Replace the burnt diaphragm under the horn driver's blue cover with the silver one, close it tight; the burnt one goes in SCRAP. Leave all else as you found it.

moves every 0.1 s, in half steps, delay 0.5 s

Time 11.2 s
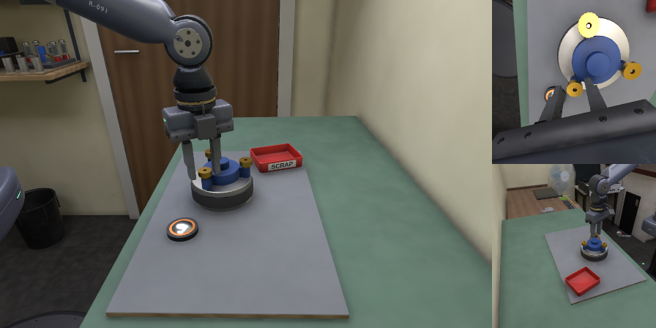C527 R477570376500600500594500533036e406466370

R496498499500436500500
R496498499500412500500
R496498499500398500500
R496498499498394500500
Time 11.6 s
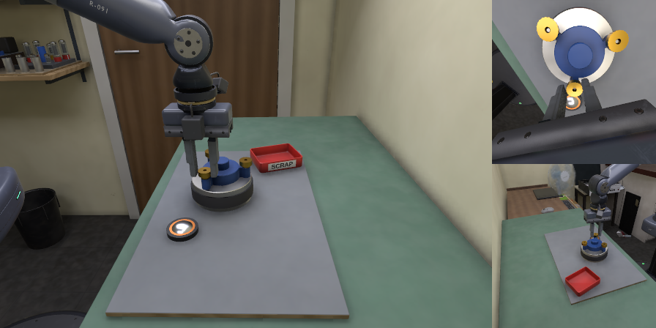C527 R477570376500600500599500488024e406466371

R496498499498392500500
R496496499498390500500
R496496499498390500500
R496496499498392500500
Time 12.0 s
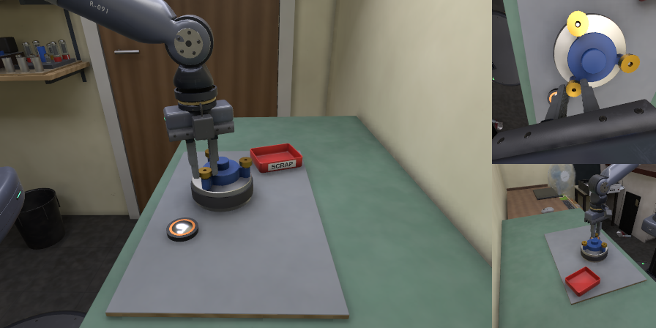C527 R477570376500600500592500539023e406466370

R496496499498390500500
R496496499498390501500
R496496499498390501500
R496496499498392500500
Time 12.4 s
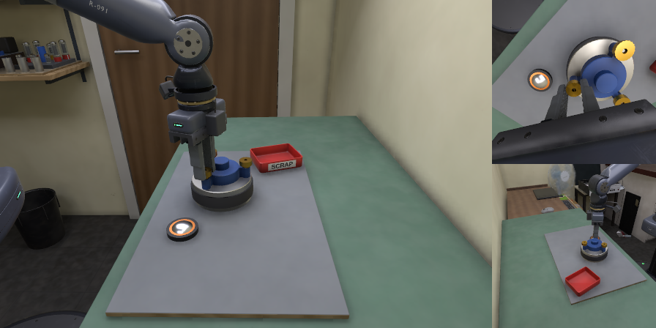C527 R477570376500600500535500593023e406466370

R496496499498394500500
R496496499498392500500
R496496499498390500500
R496496499499390498500
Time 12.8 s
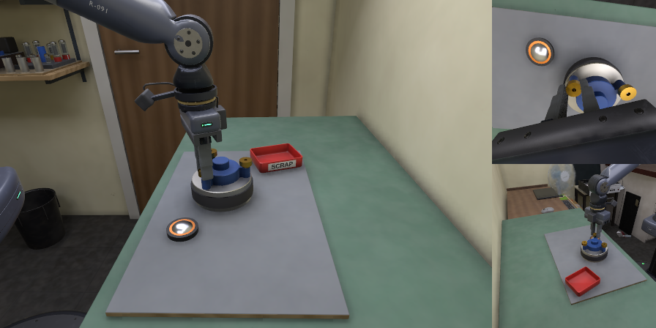C527 R477570376500600500446499584023e406466370

R496496499499392498500
R496496499499392498500
R496496499499392498500
R496494499498390500500
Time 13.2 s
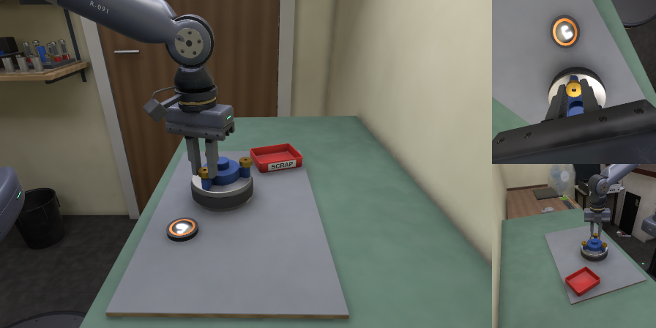C527 R477570376499600501405499530023e407466370

R496494499498394500500
R496494499500404500500
R496494499500418500500
R496494499500450500500
